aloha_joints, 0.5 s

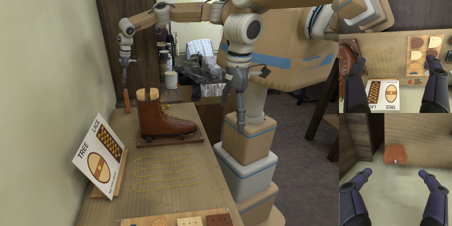R joints 96 46 -124 47 -59 19 24, 489 -554 219, 18 -4 -98, 29 96 1, 100, tips 0 -59 146, 0 58 147. L joints 111 31 -98 120 -83 17 68, 332 208 335, 0 0 -100, 35 94 0, 126, tips 0 75 146, 0 -74 147. Torso joints 669. Base. Camera 689 585 642, -34 -79 -51, -91 42 -5
[1.933, 0.547, -1.704, 2.099, -1.457, 0.288, 1.195, 1.00, 0.000, 0.075, 0.146, 0.000, -0.074, 0.147, 1.676, 0.810, -2.169, 0.825, -1.030, 0.339, 0.426, 0.80, 0.000, -0.059, 0.146, 0.000, 0.058, 0.147, 0.669, 0.000, 0.000, 0.000]

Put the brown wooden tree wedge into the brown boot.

[1.933, 0.545, -1.704, 2.098, -1.457, 0.290, 1.195, 1.00, 0.000, 0.075, 0.146, 0.000, -0.074, 0.147, 1.608, 0.784, -2.169, 0.767, -0.976, 0.350, 0.425, 0.80, 0.000, -0.059, 0.146, 0.000, 0.059, 0.147, 0.669, 0.000, 0.000, 0.000]
